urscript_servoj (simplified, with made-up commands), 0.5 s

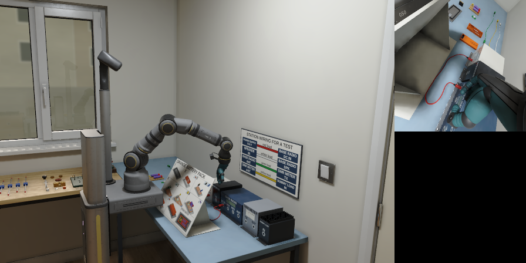R joints 47 36 27 83 -9 67 -93, 452 -211 185, -17 -46 -87, 24 83 -49, 15, tips 14 20 91, 14 59 92, 6 36 62. Torso joints 586. Base. Camera -399 -1602 760, 44 88 -18, 89 -45 2
servoj([0.8216, 0.6220, 0.4697, 1.4569, -0.1538, 1.1672, -1.6266])
rq_move(206)
set_thumb([0.014, 0.020, 0.091])
set_index([0.014, 0.059, 0.092])
set_middle([0.006, 0.036, 0.062])
set_torso([0.586])
set_base([0.000, 0.000, 0.0000])

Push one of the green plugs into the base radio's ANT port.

servoj([0.8193, 0.6180, 0.4698, 1.4618, -0.1546, 1.1664, -1.6235])
rq_move(207)
set_index([0.014, 0.060, 0.091])
set_middle([0.006, 0.037, 0.061])
set_base([-0.009, 0.026, -0.0029])
